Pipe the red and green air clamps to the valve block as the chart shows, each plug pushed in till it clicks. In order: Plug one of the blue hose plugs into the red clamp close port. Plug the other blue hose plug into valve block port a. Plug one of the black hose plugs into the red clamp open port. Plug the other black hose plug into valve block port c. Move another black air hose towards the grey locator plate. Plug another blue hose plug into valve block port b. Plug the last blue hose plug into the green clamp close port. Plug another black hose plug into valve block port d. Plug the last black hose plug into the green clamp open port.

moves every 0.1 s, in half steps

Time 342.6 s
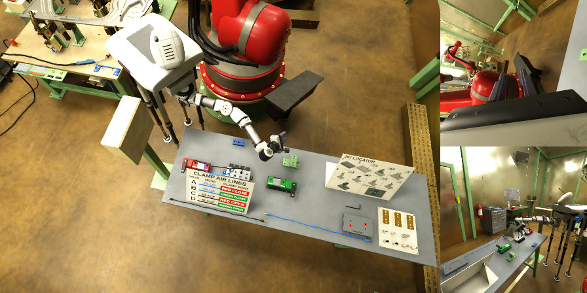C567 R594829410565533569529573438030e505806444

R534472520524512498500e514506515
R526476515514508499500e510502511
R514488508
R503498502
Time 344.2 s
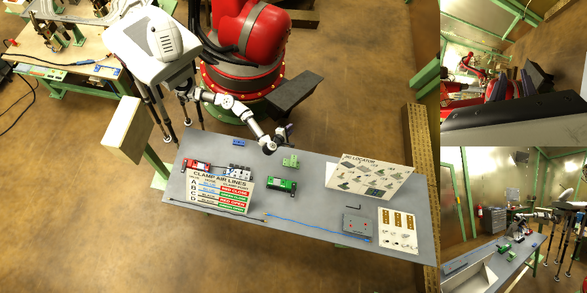C567 R599809413568526569527578444030e506792446

R500468500e500466500
R500468500e501468498
R500476500e503470499
Re504480500
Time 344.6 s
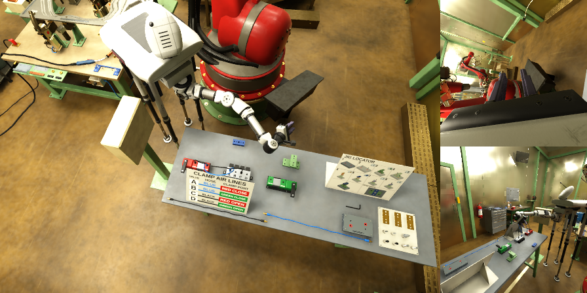C567 R599803413568526568527578444030e506785446

R500500500
hold
hold
hold
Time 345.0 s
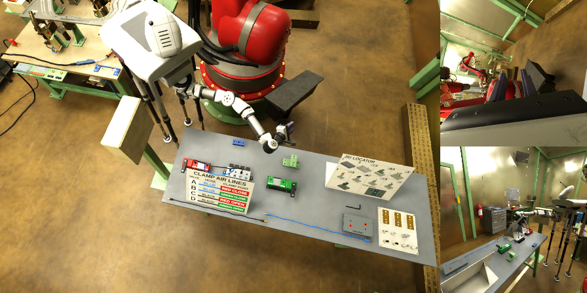C567 R599803412568526568527578444030e507784446

R498486503502498497500
R494470506505496491500
R488442509509494482500
R483418513511492474500e495480504
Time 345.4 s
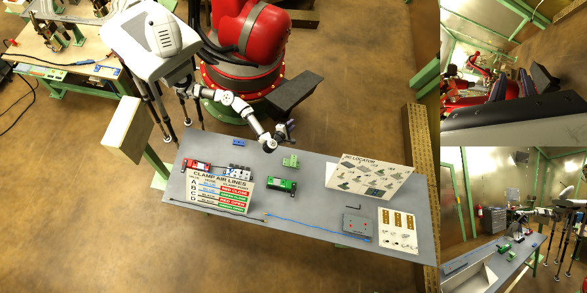C567 R597794414568517572535578448030e506783446

R479400516511490469500e493480503
R477394519513488466500e496484502
R475390518516486465500
R474390517516486465500e490486497
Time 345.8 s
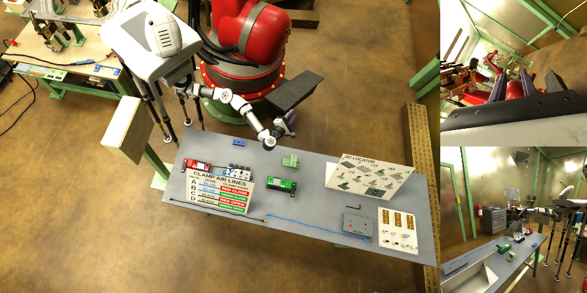C567 R592773418563495578557571459030e505779447

R472390516516488465500e496490500
R474390517514488464500e496492500
R474390517514488464500e494496494
R473390514516488465500e493498491
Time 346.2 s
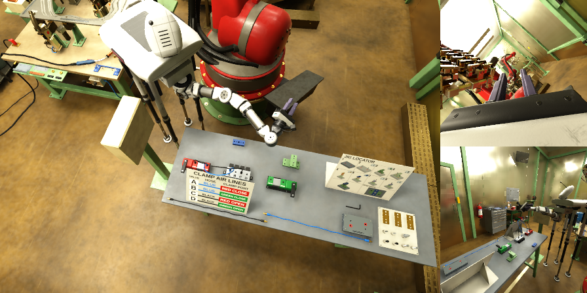C567 R587752421553475581574560470030e503777446

R473394514516488465500e493500489
R476400513515488467500e491504483
R478416513512490472500e491504483
R482434508511492478500e490504482
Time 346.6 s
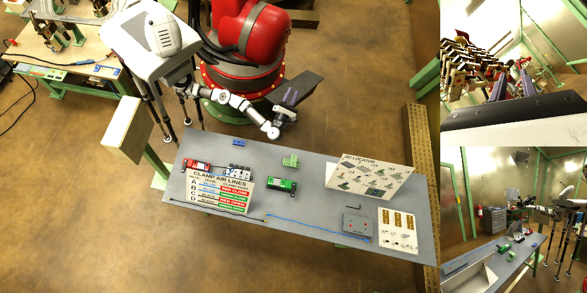C567 R581730424537456581589543483030e502777443

R488452504509496485500e494504487
R493470503505498491500e494506490
Re499504495
R498496499501500498500
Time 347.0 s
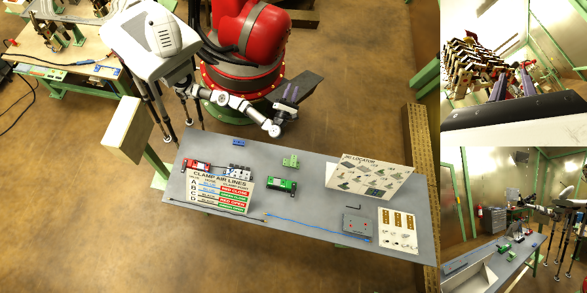C567 R580725425533451581591538485030e500778440

R500500500
hold
hold
B500500499
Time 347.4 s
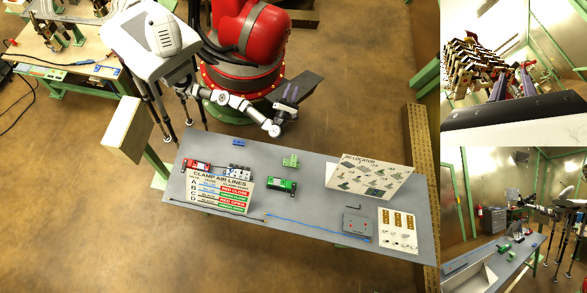C567 R580725425533451580591538485030e501778441

B501502493
B503507482
B506512468
B508516455
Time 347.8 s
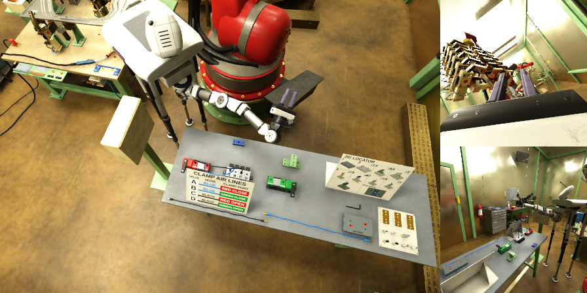C567 R576725414538451578590538480030e499778437

B510519444
B512522435
B514525428
B514526425
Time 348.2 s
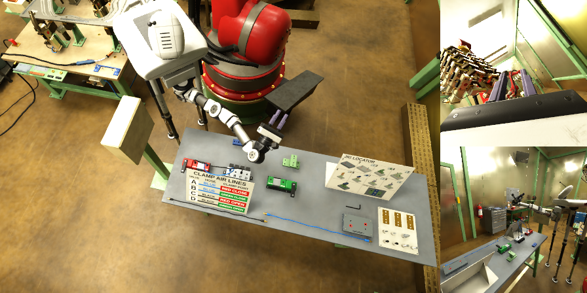C567 R563725387550451571586538465030e490778421

B514526424
B514525426
B513524430
B512522437
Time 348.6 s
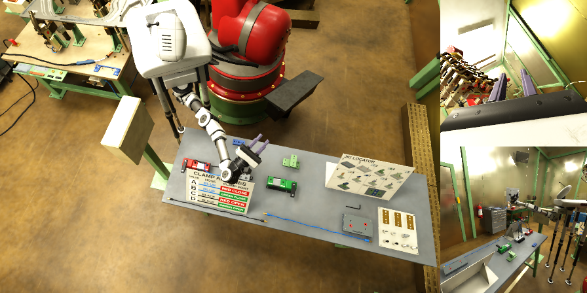C567 R538725353566451557575538446030e476778405

B510519446
B508515457
B505510469
B503505483
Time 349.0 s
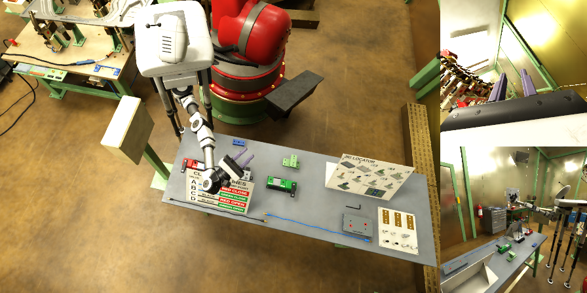C567 R522725339572451549568538438030e466778397

hold
B500501499
B500501498
B500502495
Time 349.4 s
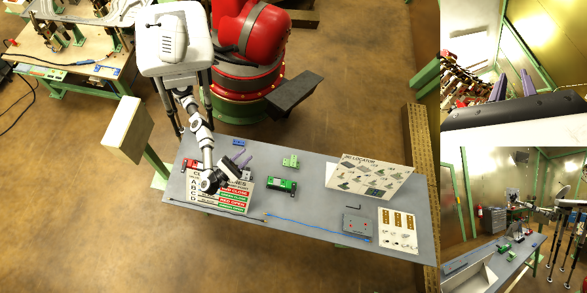C567 R521725338572451549568538437030e465778396

B501502494
B501503492
B502504491
B502504489
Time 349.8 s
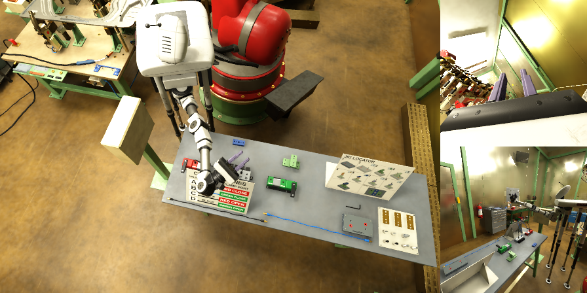C567 R519725336573451547567538436030e463778395

B502504488
B502504487
B502505486
B503506485
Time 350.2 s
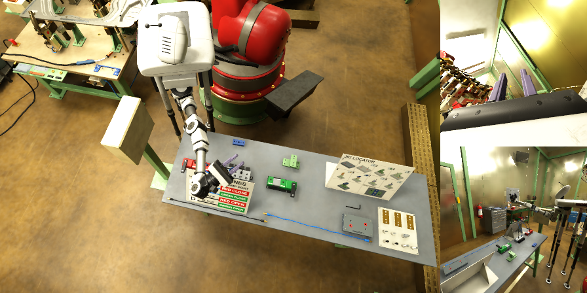C567 R513725332575451544564538433030e460778393

B503506484
B503506483
B503506482
B503506482
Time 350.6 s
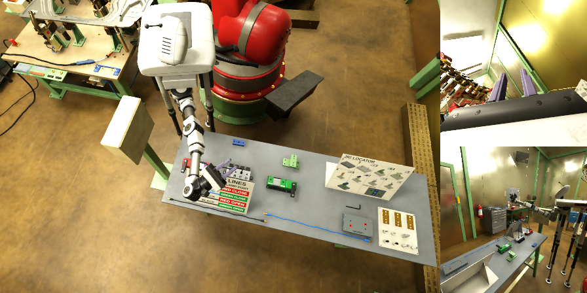C567 R505725327577451540560538430030e456778390

B503506482
B503506482
B503507481
B503507481
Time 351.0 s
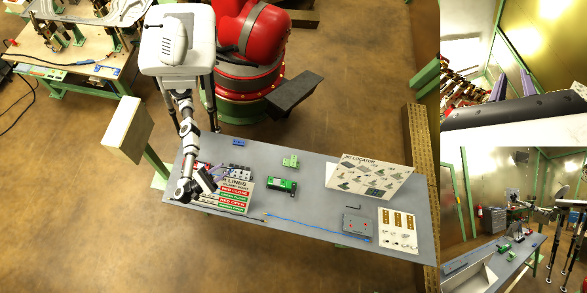C567 R497725322579451536557538427030e451778388

B503507482
B503506483
B503506483
B503506483
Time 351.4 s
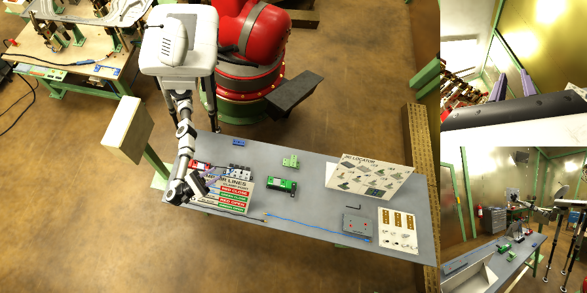C567 R489725317581451532553538424030e446778386

B503506484
B503505485
B502505486
B502504487
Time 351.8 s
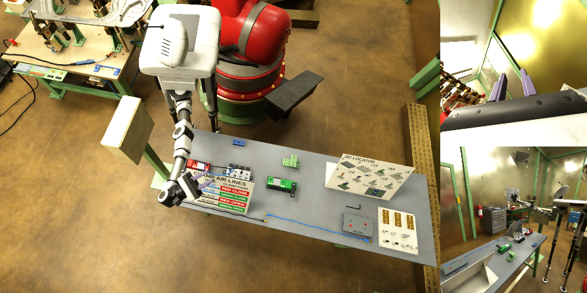C567 R482725314582451528550538422030e442778384

B502504488
B502504489
B501503491
B501503493
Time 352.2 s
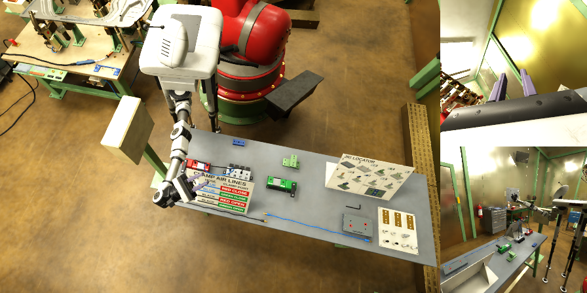C567 R477725312583451526547538420030e439778383

B501502494
B501502495
hold
hold
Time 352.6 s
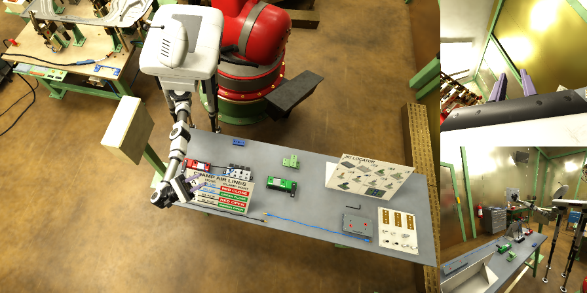C567 R475725311583451525546538420030e438778383

hold
hold
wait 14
R502512489497506501500
R503526476494514499500
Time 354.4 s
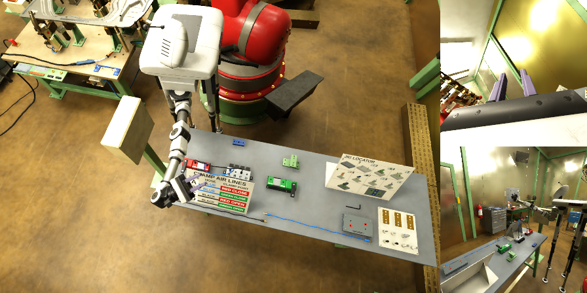C567 R475726311584451524545537419030e438778383

R504544458488528497500
R505556445482540499500
R503560444483550501500
R499556451486554503500
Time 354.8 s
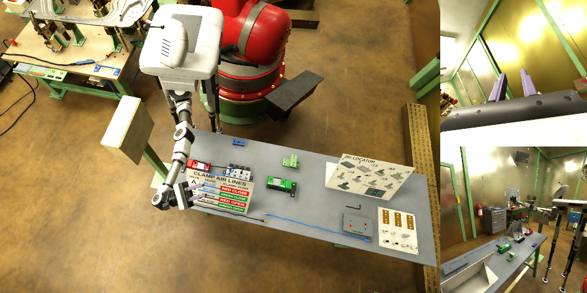C567 R476736300587452507522528406030e445779383

R496548463488556504500e595490531
R493544473491558507500e604510529
R490538482492558509500e611530533
R485532491494558510500e606544533
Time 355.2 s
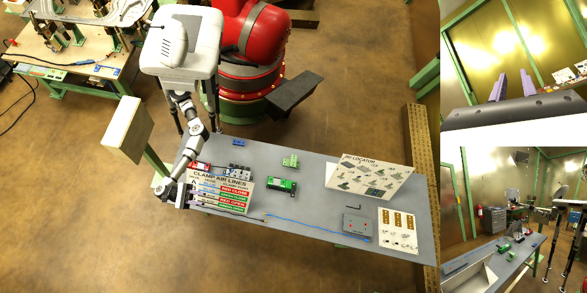C567 R475745294586455478486522403030e466780389

R484526500495558509500e601538542
R483524506497558510500
R479522511497558510500
R475522515498558511500
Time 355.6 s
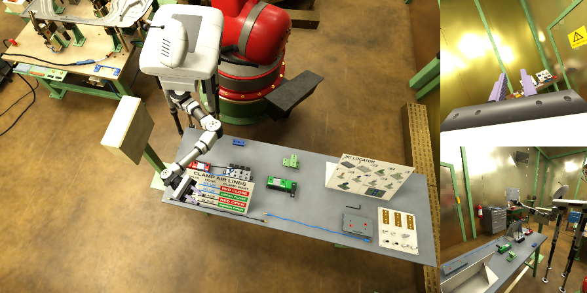C567 R470751295570460441442515420030e485787399

R473522521499558509500
R473522526501558510500
R470520531501558510500
R468520534500558512500
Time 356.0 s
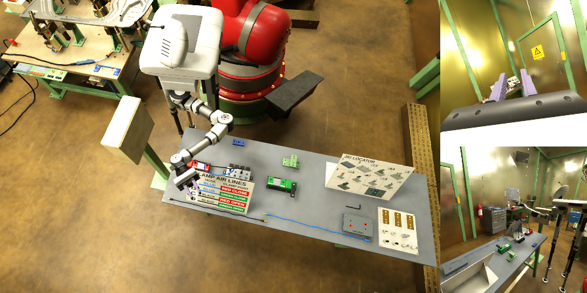C567 R464755301543464418414509451030e501793413

R466520538500560512500
R465520542501560510500e553540578
R462522547502560508500
R459522553500558507500
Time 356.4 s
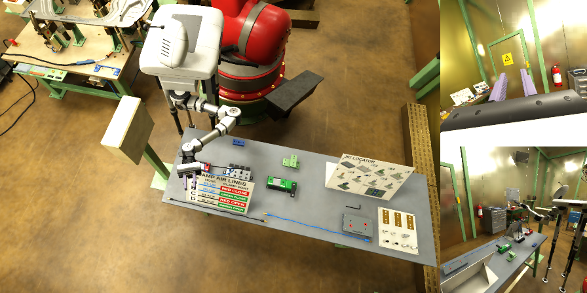C567 R457759310508466406400502491030e512801428

R456526555500560507500
R455526557501560505500
R453528563501560503500
R452530569502560501500
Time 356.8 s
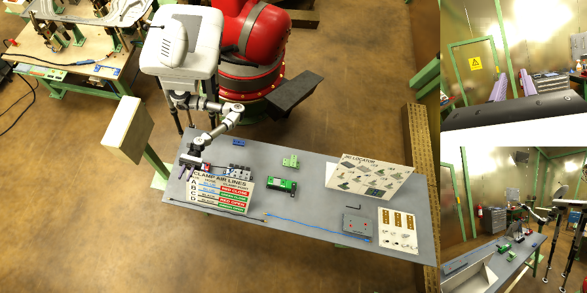C567 R447764323471466411405498532030e518813442

R448536572501560498500
R447538573499558495500
R443544576499558490500
R441548579497558486500
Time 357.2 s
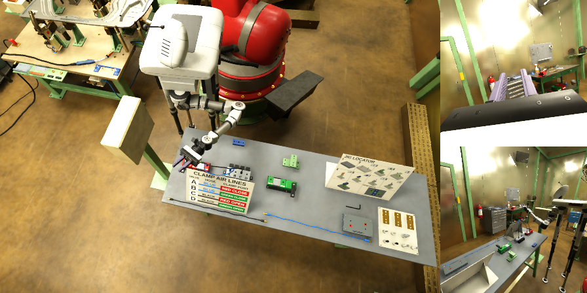C567 R436771338436468430426501567030e519820451

R442552582495556481500
R442556582494552475500
R444560578491548469500
R446560575488546465500
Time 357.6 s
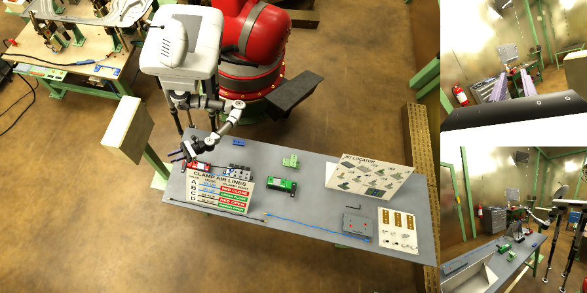C567 R423782356411479460457514589030e520821454

R448564572486544461500
R451564566485540459500
R454564561483536458500
R457564556481534454500e495436476
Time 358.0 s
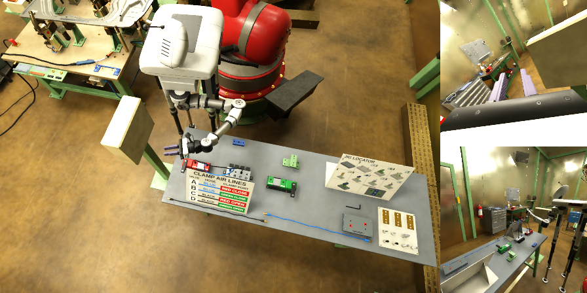C567 R413795370401503488489531594030e520814451

R460564551479532453500e492426474
R464562548479530453500e488422474
R467560543479528453500e485420475
R472560539478526452500
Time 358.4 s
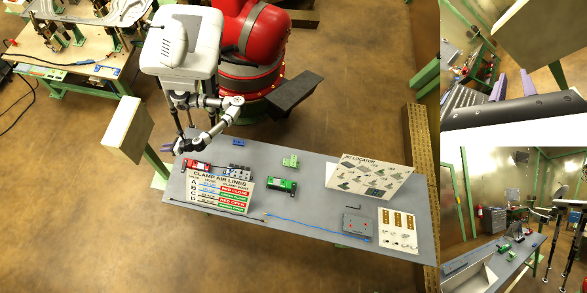C567 R406807379405531505518542589030e517799446

R474558536479524450500
R476558532479524450500
R478558529480524451500e465432461
R482558526479524453500e467460450
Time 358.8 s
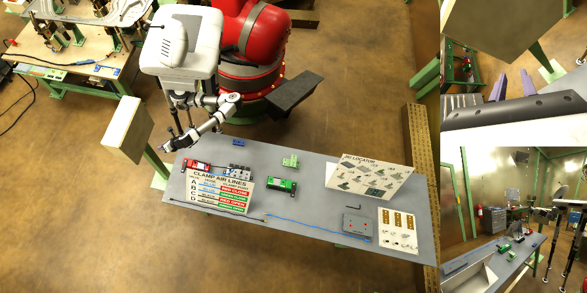C567 R400821387427567513552542575030e511782439

R486554520482520456500e469478447
R489548514485518463500e472488446
R492540509489512472500e479496457
R497530505493508484500e487502471
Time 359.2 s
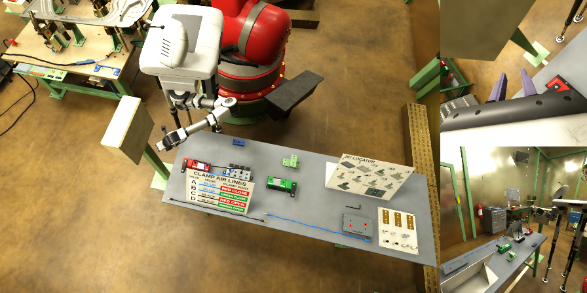C567 R398831390449585512571533563030e506779429

R499518502497502493500e496504488
R500506500499500497500e499500497
Re498500499
hold
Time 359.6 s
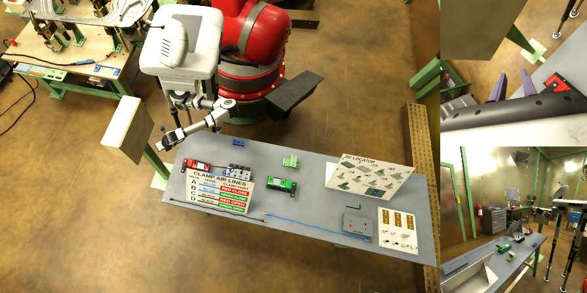C567 R398833391452587512573531561030e505780427

hold
B500499505
B499496513
B497493524
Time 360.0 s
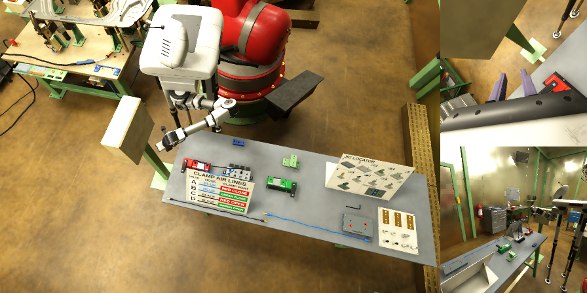C567 R399833390452587511572531562030e506780428

R499500502 B496490534
B496487543
B496484551
B495482559
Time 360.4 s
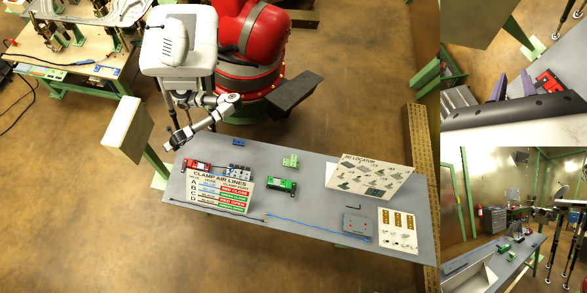C567 R410833389451587505564531570030e512780439

B494481565
B494479571
B494478576
B494476579
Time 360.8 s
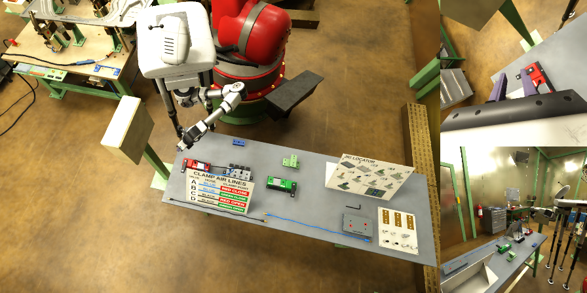C567 R430833389451587496548531582030e519780459

B493476581
B493475582
B493476582
B494476580
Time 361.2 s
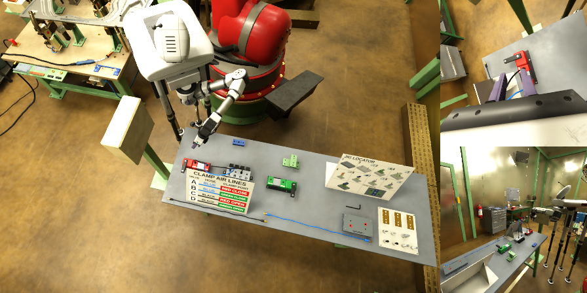C567 R452833395453587484528531591030e523780483

B494477577
B494478573
B494480567
B495482561
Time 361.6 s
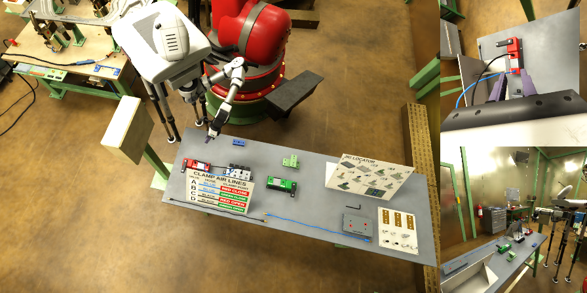C567 R471833404458587475508531595030e521780506

B495484554
B496487546
B497490536
B498492526
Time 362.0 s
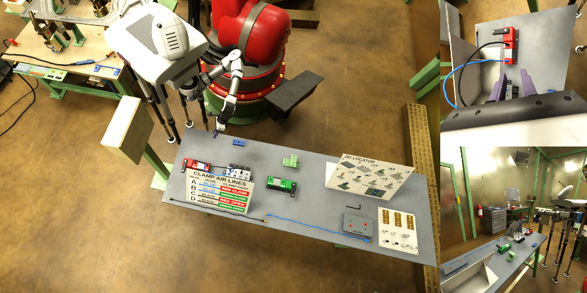C567 R481833412462587469495531595030e517780519

B498495517
hold
B497499504
B494498506
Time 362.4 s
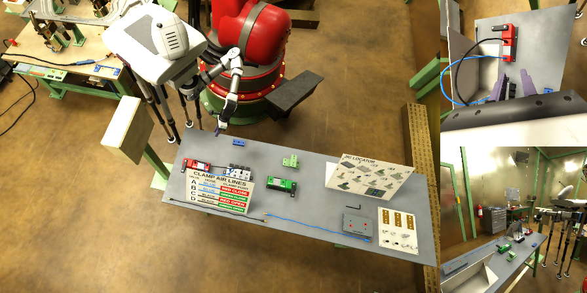C567 R484833414463587468492531595030e516780523

B489496511
B485494516
B480492521
B475491526
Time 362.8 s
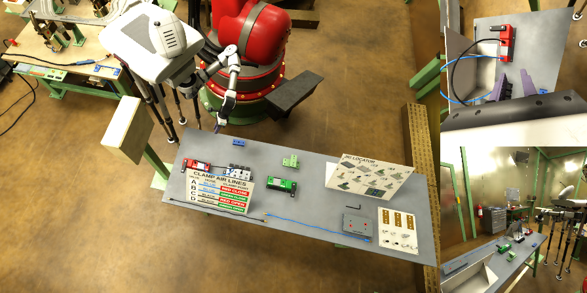C567 R483833420464587466488531594030e510780530

B471489531
B467487535
B463485539
B460484543
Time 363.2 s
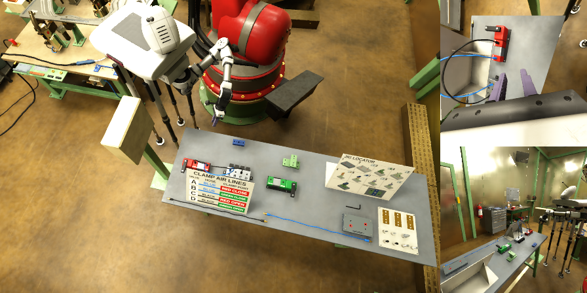C567 R479833434468587463479531593030e496780546

B456483547
B452481551
B449479555
B446477558
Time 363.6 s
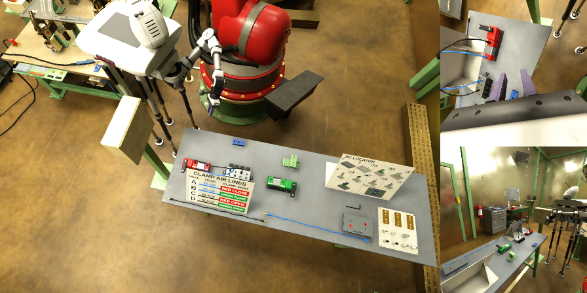C567 R472833454473587459465531588030e472780567

B443476561
B440475564
B438474567
B436473570
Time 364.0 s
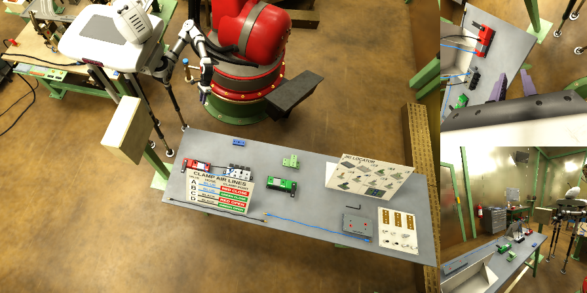C567 R458833477481587454450531581030e438780589

B434472572
B432471573
B431470575
B430470576
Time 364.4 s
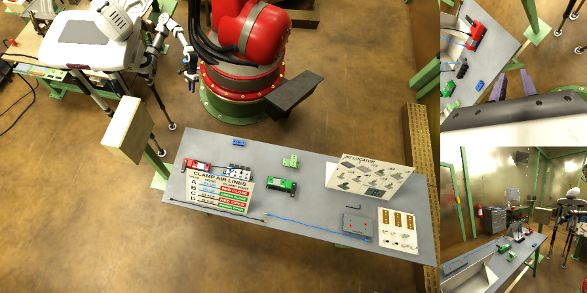C567 R438833500491587451434531568030e394780605

B429469577
B428469578
B427469579
B427469578
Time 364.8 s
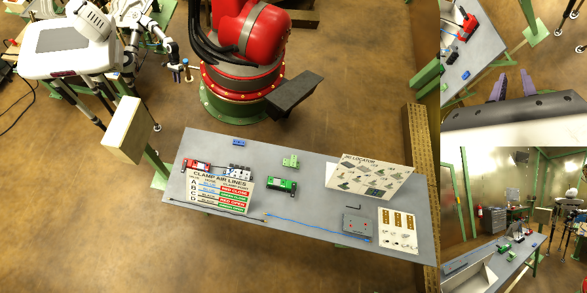C567 R411833520502587451420531552030e345780612

B428469578
B428469577
B429469577
B430470576
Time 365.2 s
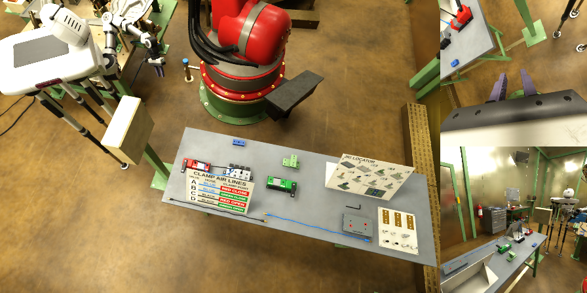C567 R385833531512587452412531535030e296780608

B432470574
B433471572
B435472570
B437474569
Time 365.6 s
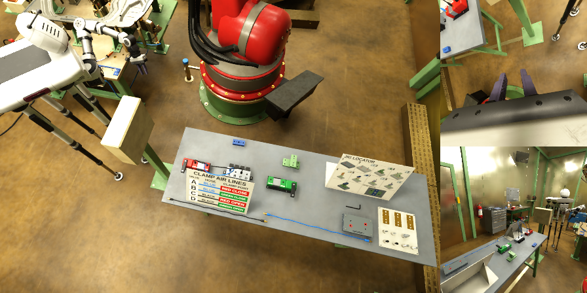C567 R351833538523587456406531513030e252780594

B439475566
B441476563
B444477559
B447478556
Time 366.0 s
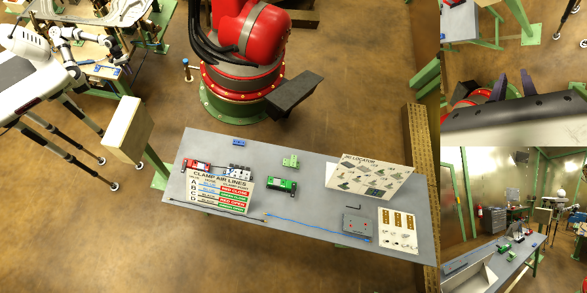C567 R324833538531587461405531496030e217780574

B451480553
B454482550
B458483546
B461485541
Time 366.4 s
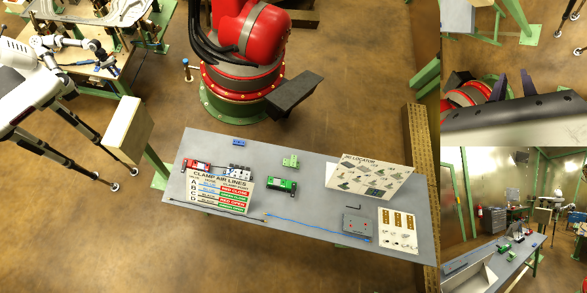C567 R303833534536587466407531482030e192780555

B465486537
B469488532
B474490528
B478492523
